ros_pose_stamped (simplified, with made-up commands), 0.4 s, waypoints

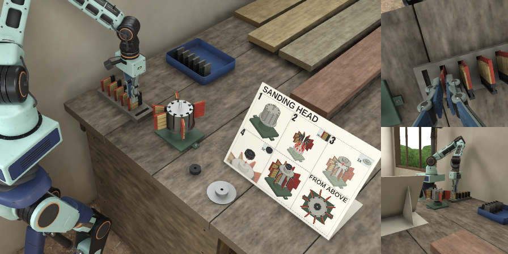R 433 -131 78, -1 1 -100, 25 97 1, 8. Base. Camera -578 -928 1105, 65 35 -68, 50 -87 3
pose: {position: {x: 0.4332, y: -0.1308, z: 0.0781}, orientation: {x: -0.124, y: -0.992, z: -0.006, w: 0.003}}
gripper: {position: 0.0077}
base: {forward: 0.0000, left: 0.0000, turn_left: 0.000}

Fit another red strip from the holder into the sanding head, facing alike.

pose: {position: {x: 0.4346, y: -0.1354, z: 0.1603}, orientation: {x: -0.036, y: -0.999, z: -0.007, w: 0.003}}
gripper: {position: 0.0000}
base: {forward: -0.0005, left: 0.0002, turn_left: 0.000}
